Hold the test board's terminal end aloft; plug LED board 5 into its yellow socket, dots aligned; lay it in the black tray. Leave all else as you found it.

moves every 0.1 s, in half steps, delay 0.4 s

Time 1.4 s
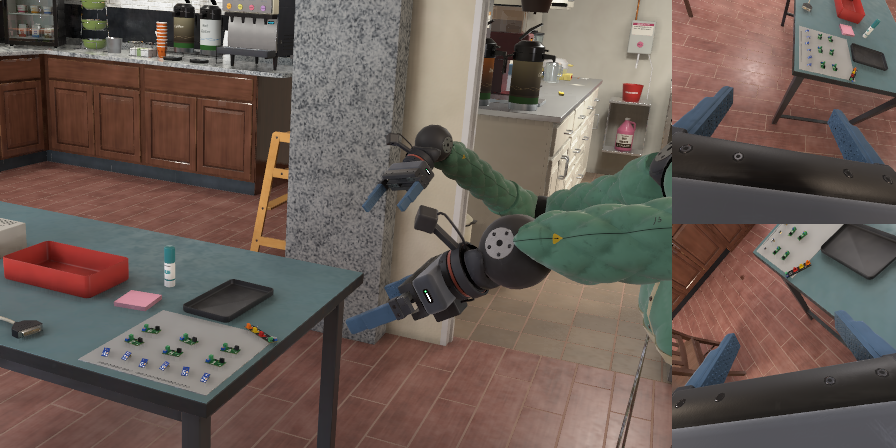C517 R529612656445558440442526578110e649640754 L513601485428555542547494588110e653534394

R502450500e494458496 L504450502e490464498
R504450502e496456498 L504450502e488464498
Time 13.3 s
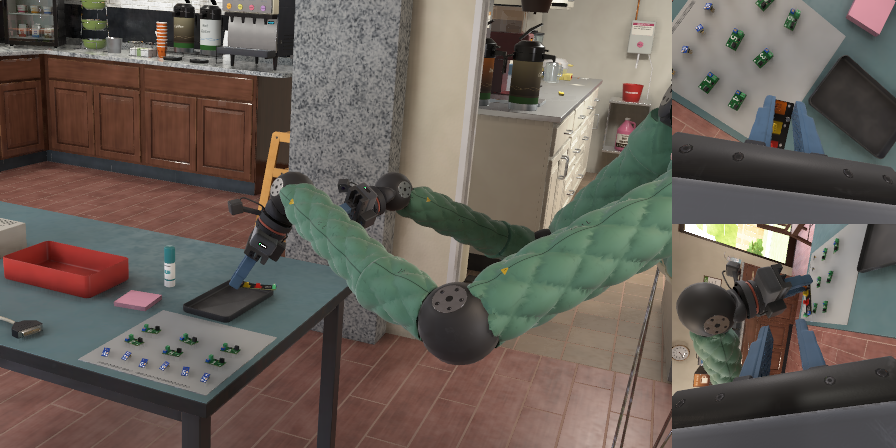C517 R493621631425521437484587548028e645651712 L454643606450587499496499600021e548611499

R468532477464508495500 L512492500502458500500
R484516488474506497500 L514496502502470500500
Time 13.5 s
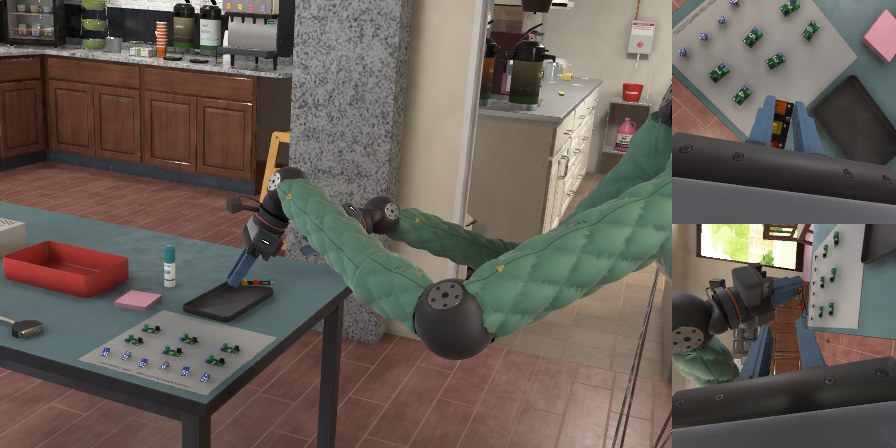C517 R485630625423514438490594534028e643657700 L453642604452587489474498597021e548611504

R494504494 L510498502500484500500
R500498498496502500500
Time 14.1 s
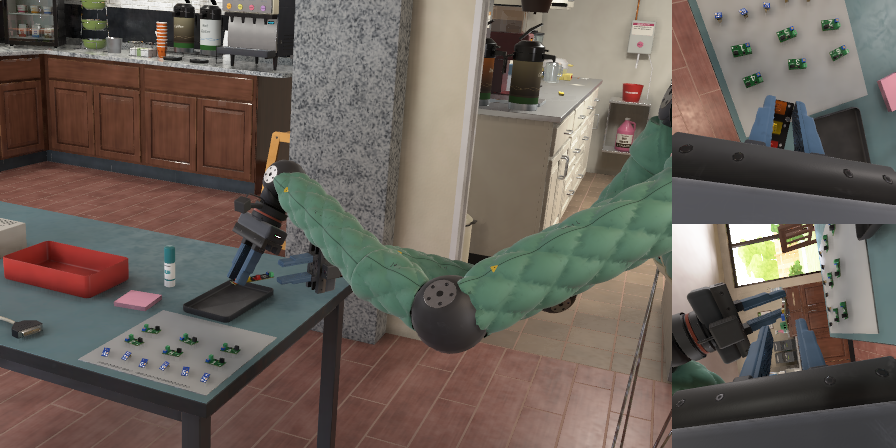C517 R476640619419499442496600504028e641665682 L455641603460588474440496580021e548614515

R471496475
R461496467
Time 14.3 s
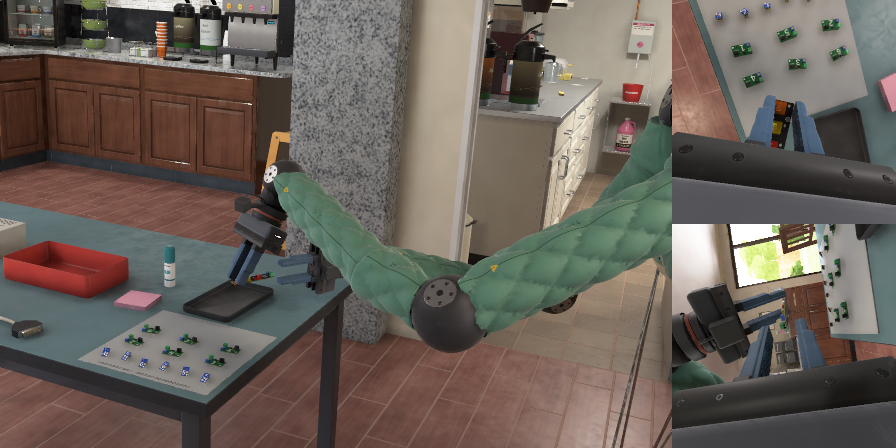C517 R476641619419498442496600503028e641665681 L455641603460588474440496580021e548614515

R459496467
R467496473
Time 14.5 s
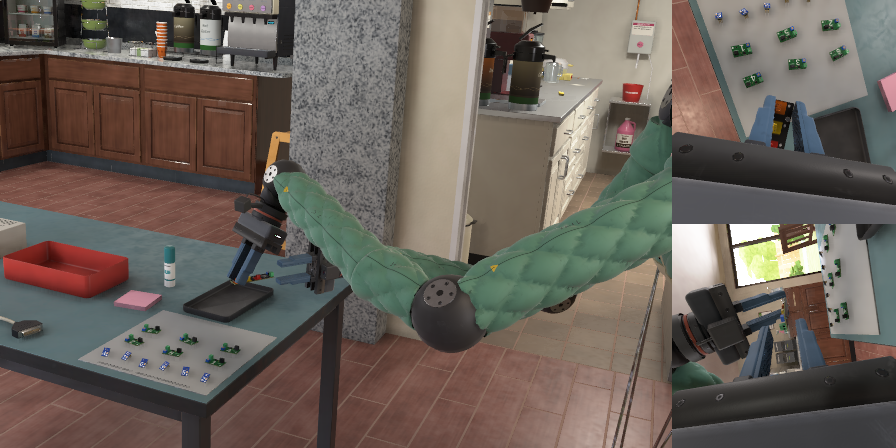C517 R475641618419499442496600503028e640665681 L455641603460588474440496580021e548614515

R480494482
hold
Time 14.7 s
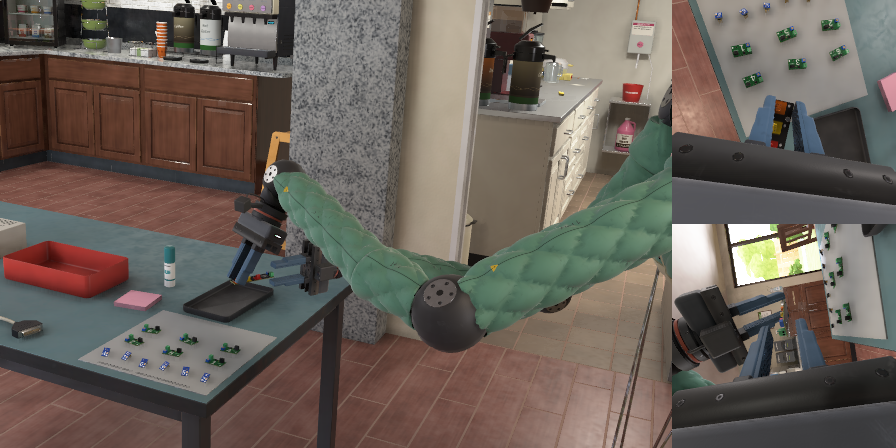C517 R471641615419499441497600503028e637664679 L455641603460588474440496580021e548614515

R500496498
hold
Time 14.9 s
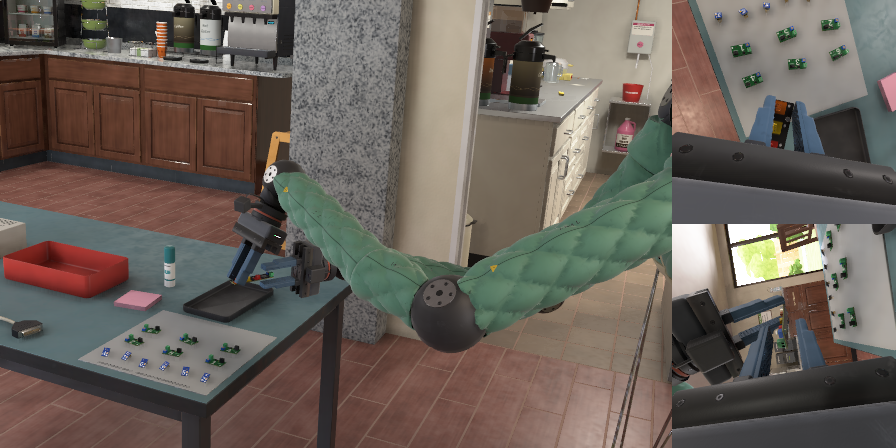C517 R466641612419499441497600503028e633663676 L455641603460588474440496580021e548614515

hold
hold
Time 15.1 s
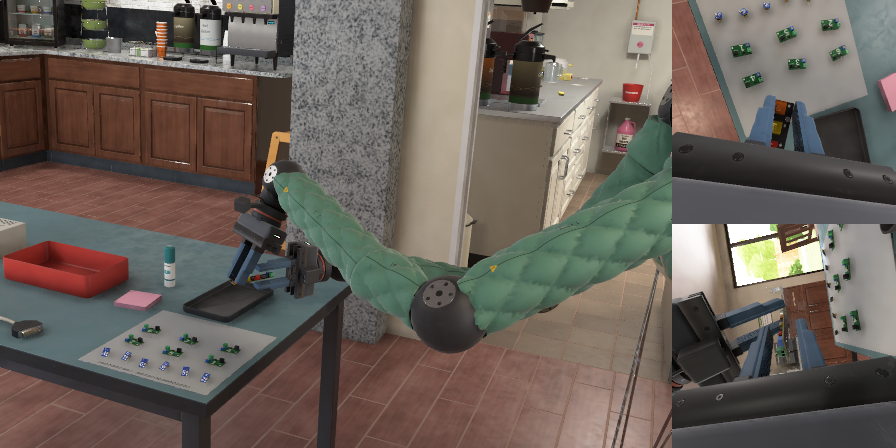C517 R464641610419499441497600503028e630662674 L455641603460588474440496580021e548614515

hold
R504492500
hold
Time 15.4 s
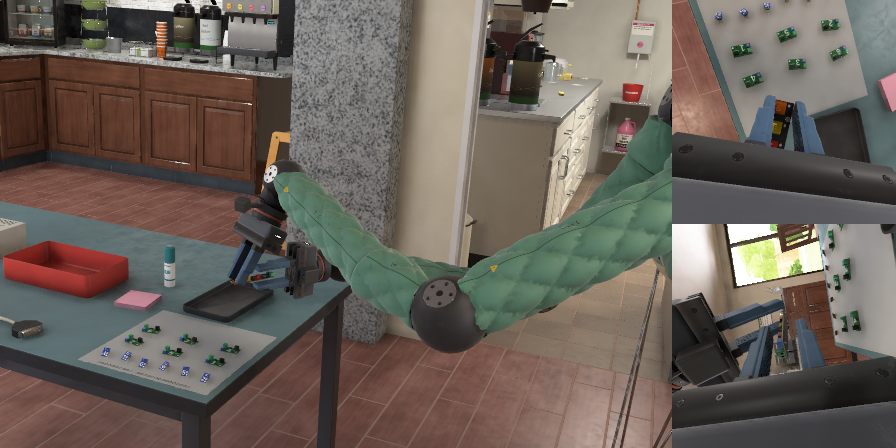C517 R464641610419499441497600503028e630662674 L455641603460588474440496580021e548614515

R504494500
hold
hold
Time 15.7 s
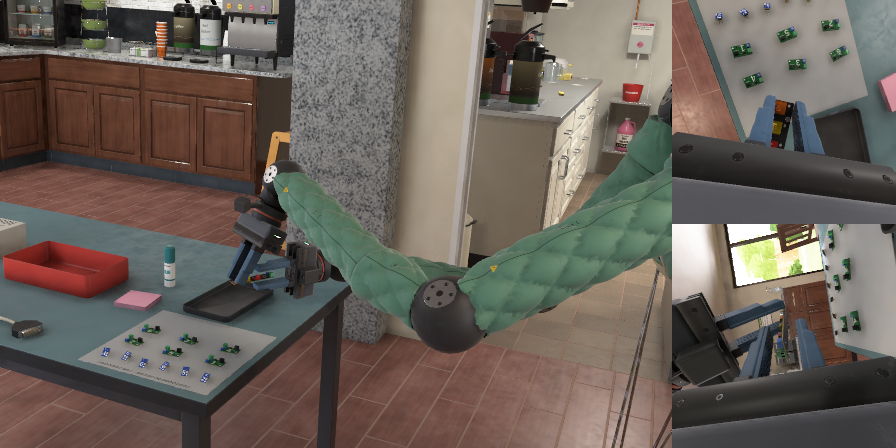C517 R464641610419499441497600503028e630662674 L455641603460588474440496580021e548614515

R504496498500500500472
hold
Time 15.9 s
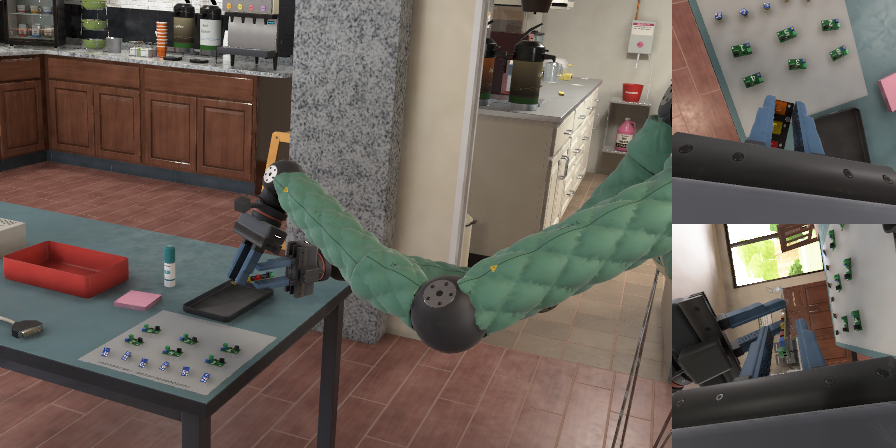C517 R464640610419499441497600503028e630662674 L455641603460588474440496580021e548614515

hold
R502494500
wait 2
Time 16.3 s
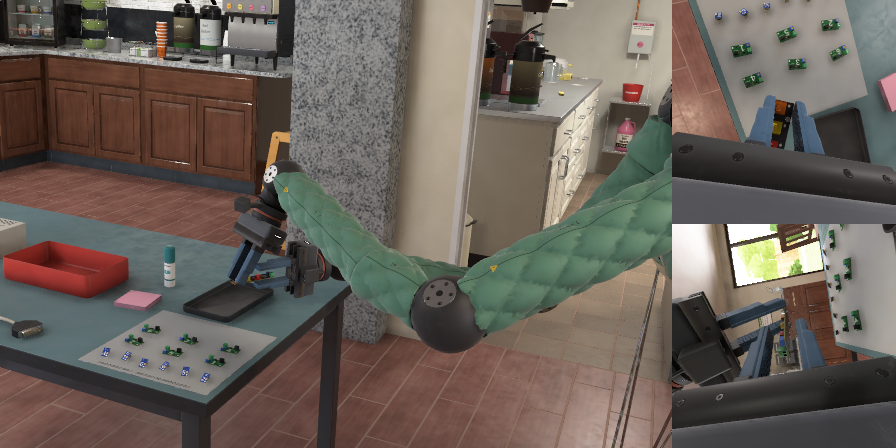C517 R465640610419499441497600503028e630662674 L455641603460588474440496580021e548614515

R502496500
hold
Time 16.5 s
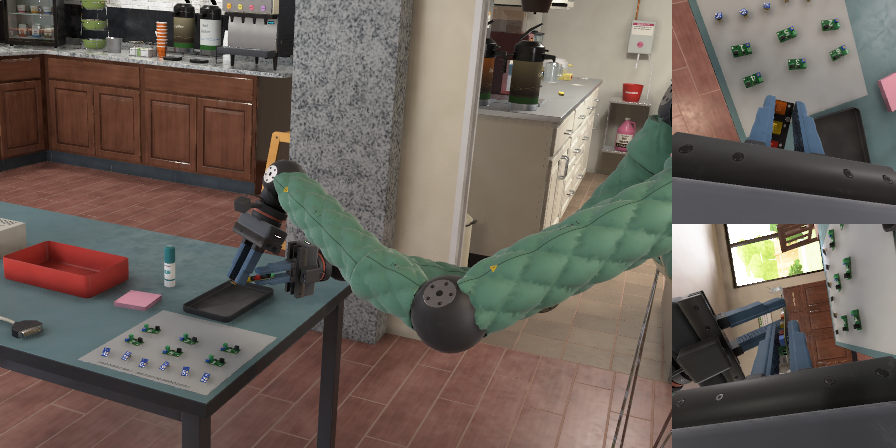C517 R465640610419499441497600503011e630662674 L455641603460588474440496580021e548614515

hold
L502498500500500500515
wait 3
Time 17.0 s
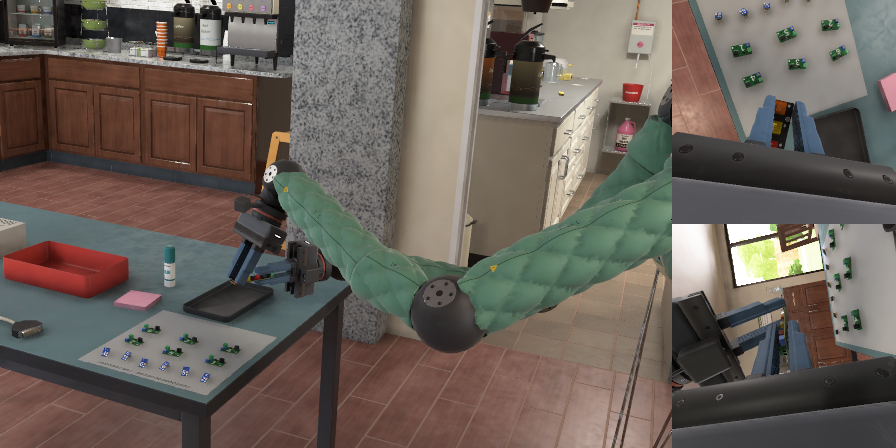C517 R465640610419499441497600503011e630662674 L455641603460588474440496580021e548614515

L504486498
L504462498
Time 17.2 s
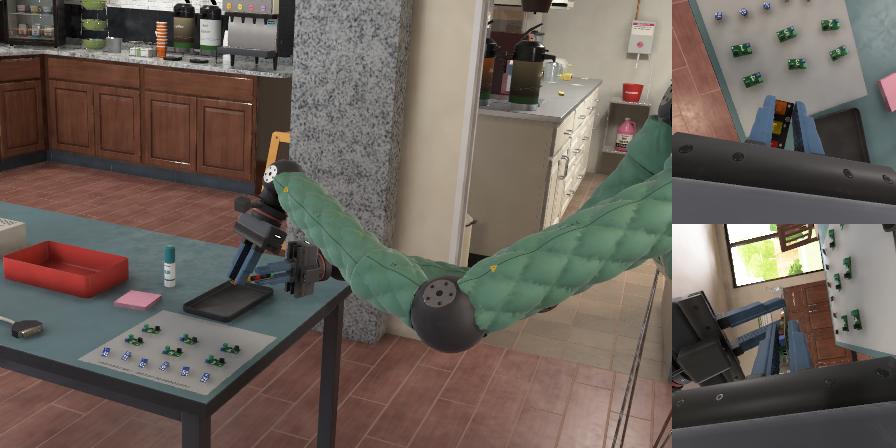C517 R465640610419499441497600503011e630662674 L455641603460588474440496580027e548614515

L500444486500496500500
L487446454498480500500
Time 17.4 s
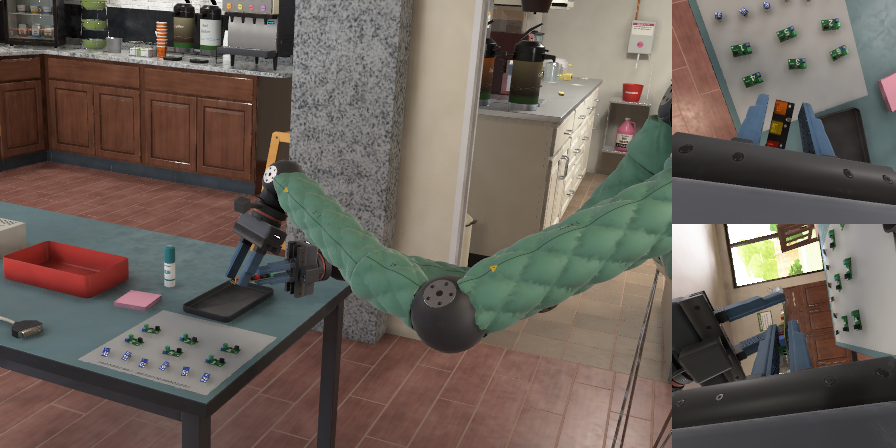C517 R465640610419499441497600503011e630662674 L455641603460588474440496580036e548614515

L472472423496466500500
L462518405496460500500
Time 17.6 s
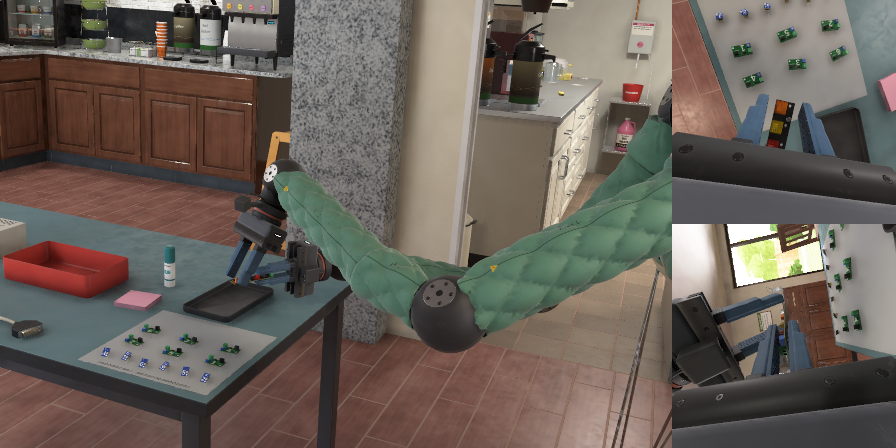C517 R464640610419499441497600503011e630662674 L455639603460588474440496580036e548614515

L460556403496460500500
L460578407496462500500
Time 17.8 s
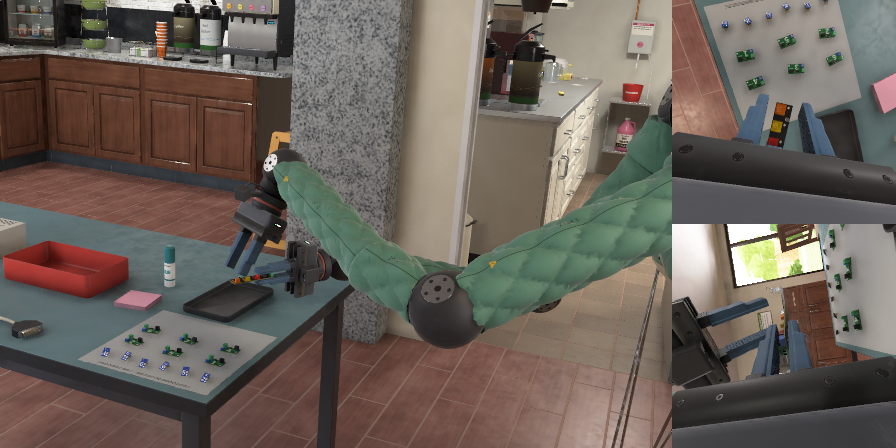C517 R465640610419499441497600503011e630662674 L454633601460588473438496578036e547612514

L464584421496466500500
L471586433496470500500
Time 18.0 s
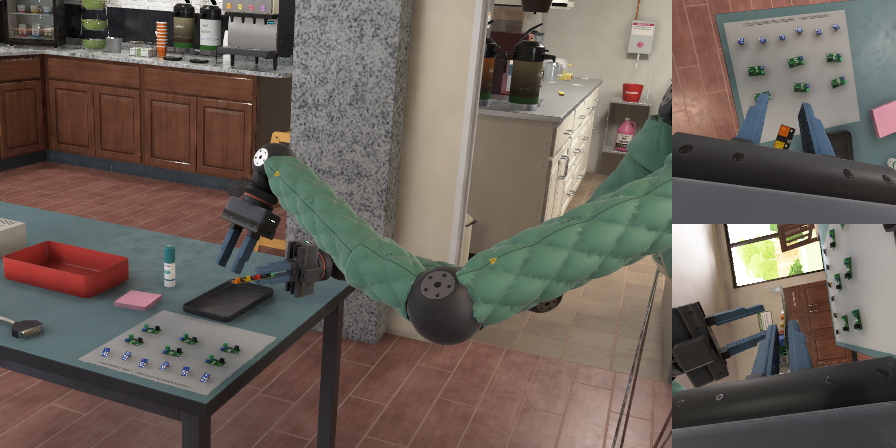C517 R465640610419499441497600503011e630662674 L451632592465587467428497569036e546610513

L477582448496476500500
L485568466498484500500
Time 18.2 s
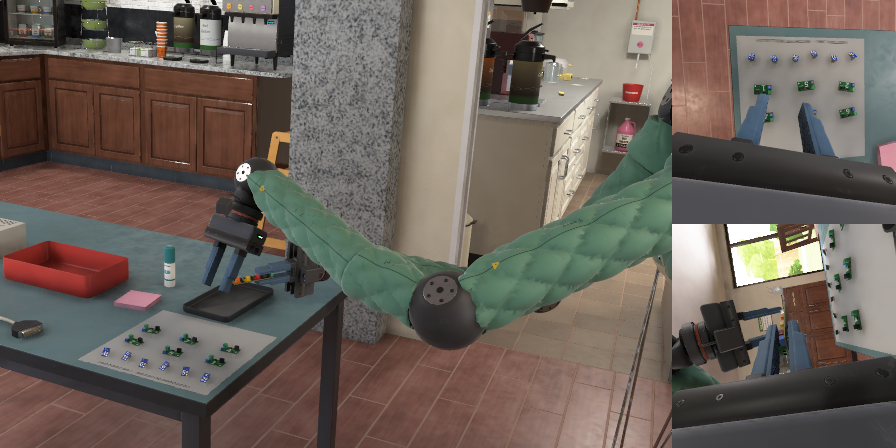C517 R465640610419499441497600503011e630662674 L446639582470587461418498558036e546611511

L494548480498490502500
L500520494
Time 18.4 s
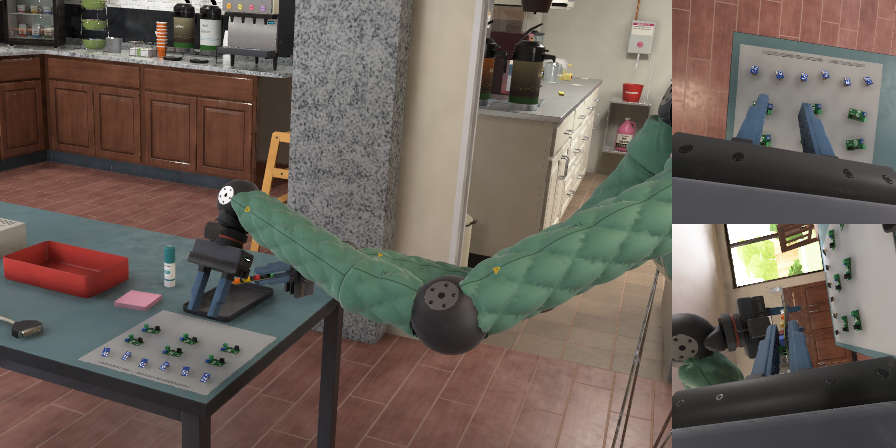C517 R464640610419499441497600503011e630662674 L442649573476587456412499547036e547612511

hold
hold
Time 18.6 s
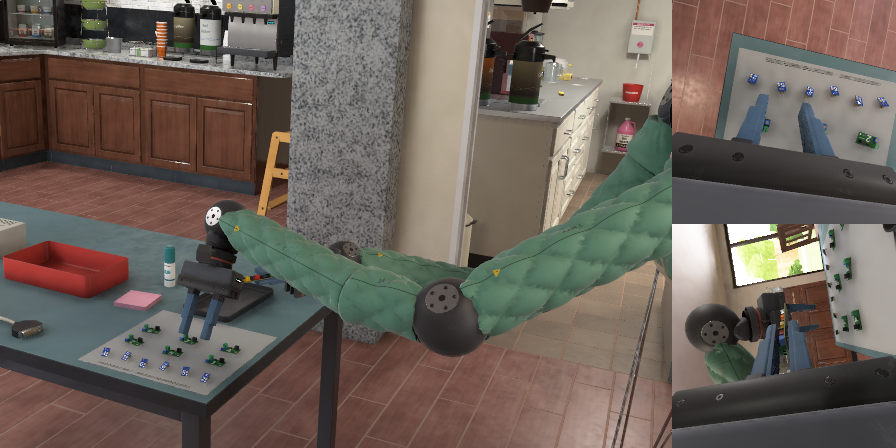C517 R464640610419499441497600503011e630662674 L439658569480586453408500540036e548614512

hold
hold
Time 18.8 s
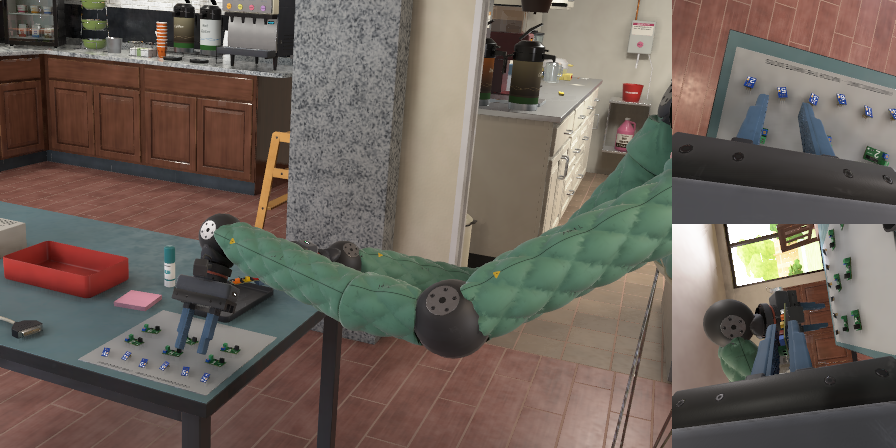C517 R464640610419499441497600503011e630662674 L439663567481586452407500537036e549615513

hold
L502496504
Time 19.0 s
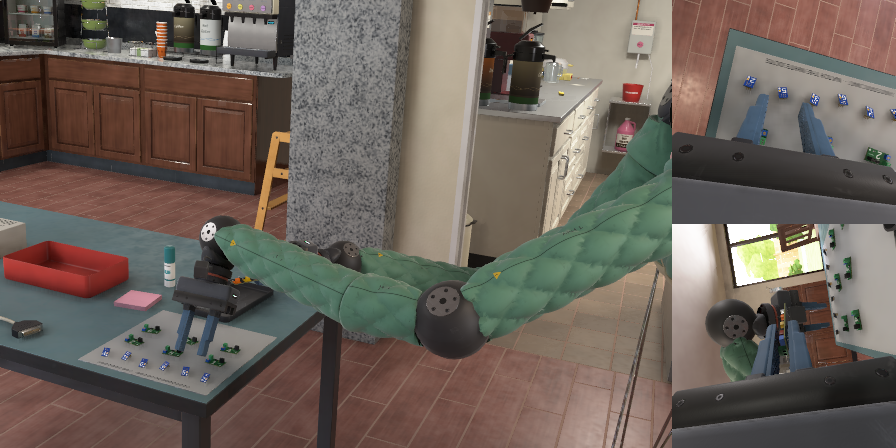C517 R465640610419499441497600503011e630662674 L439663567480586452407500537036e549615513

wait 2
L502496500500498500487
L500498488500486500500
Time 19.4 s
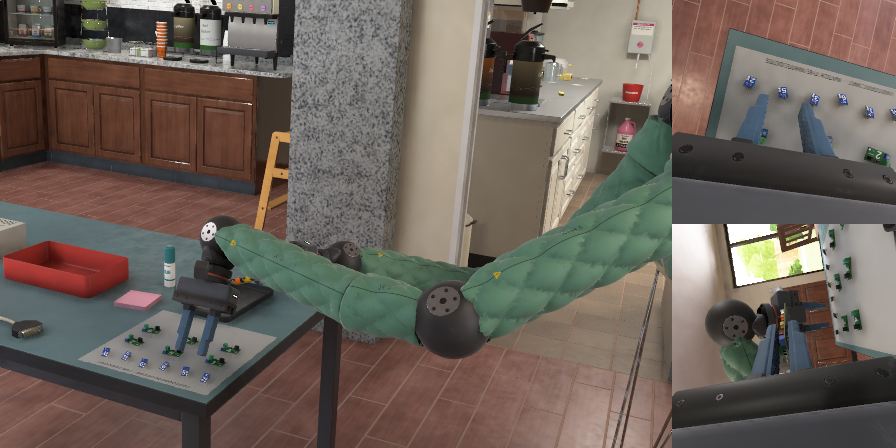C517 R464640610419499441497600503011e630662674 L439663567480586452407500538036e549615513

L498500478500472500500
L498502478500466500500
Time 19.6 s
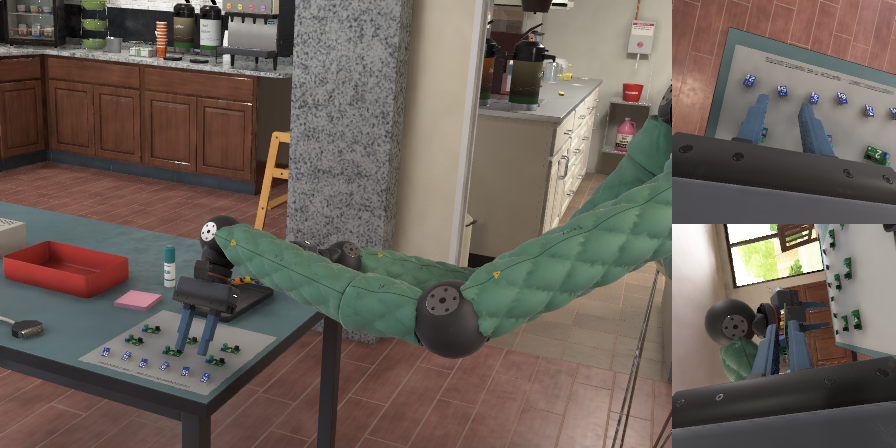C517 R464640610419499441497600503011e630662674 L439663567480586452407500538036e549615514

L500506482500468500500
L500514486500478500500
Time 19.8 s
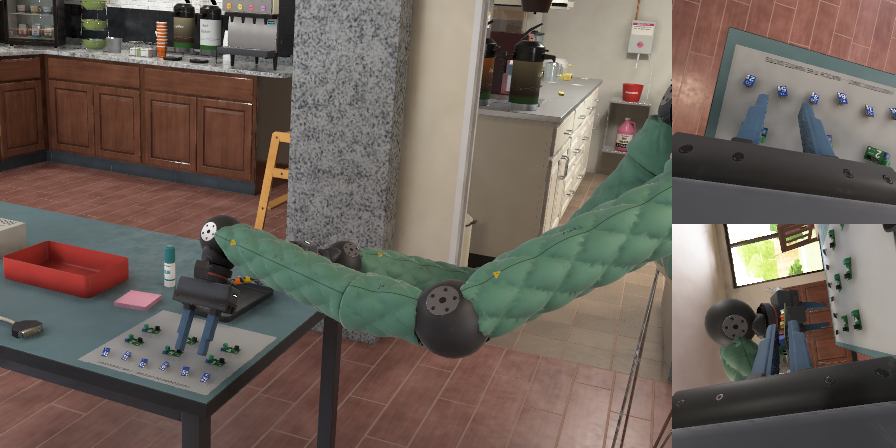C517 R465640610419499441497600503011e630662674 L439663567481586452407500537036e549615514

L500520490
L502518494
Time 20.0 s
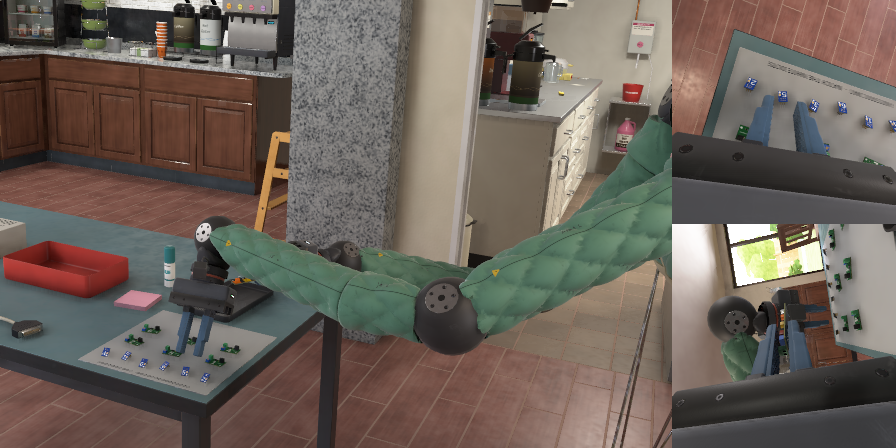C517 R465640610419499441497600503011e630662674 L438663565485586451404500528023e548614516

L502514496
L502506500500500500500
